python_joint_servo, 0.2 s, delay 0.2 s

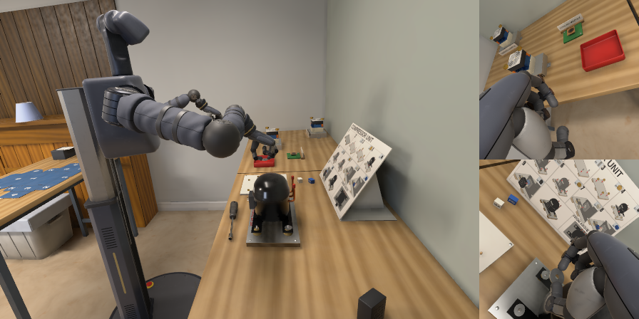R joints 71 42 -82 118 39 -86 82, 523 -136 197, 0 1 -100, 99 -13 0, 9, tips 18 30 107, 18 62 108, 6 44 65, -10 42 58, -21 41 52. L joints -22 62 35 116 65 -73 9, 430 480 231, 0 0 -100, -100 0 0, 17, tips 17 -24 107, 17 -70 108, 6 -43 74, -10 -40 66, -21 -39 59. Torso joints 766. Base. Camera 219 -1053 538, 20 92 -32, 97 -24 -8
right.servo_j([1.237, 0.739, -1.427, 2.058, 0.677, -1.509, 1.433])
right.gripper.move(0.009)
right.move_thumb(0.018, 0.030, 0.107)
right.move_index(0.018, 0.062, 0.108)
right.move_middle(0.006, 0.044, 0.065)
right.move_ring(-0.010, 0.042, 0.058)
right.move_little(-0.021, 0.041, 0.052)
left.servo_j([-0.383, 1.087, 0.616, 2.024, 1.135, -1.278, 0.154])
left.gripper.move(0.017)
left.move_thumb(0.017, -0.024, 0.107)
left.move_index(0.017, -0.070, 0.108)
left.move_middle(0.006, -0.043, 0.074)
left.move_ring(-0.010, -0.040, 0.066)
left.move_little(-0.021, -0.039, 0.059)
torso.move(0.766)
base.move(0.000, 0.000, 0.000)

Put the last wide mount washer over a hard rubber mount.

right.servo_j([1.175, 1.016, -1.399, 2.256, 0.663, -1.526, 1.510])
right.gripper.move(0.000)
right.move_thumb(0.018, 0.032, 0.105)
right.move_index(0.019, 0.057, 0.105)
right.move_middle(0.006, 0.044, 0.064)
right.move_little(-0.021, 0.041, 0.053)
left.servo_j([-0.384, 1.086, 0.616, 2.026, 1.133, -1.277, 0.154])
left.move_ring(-0.010, -0.041, 0.066)
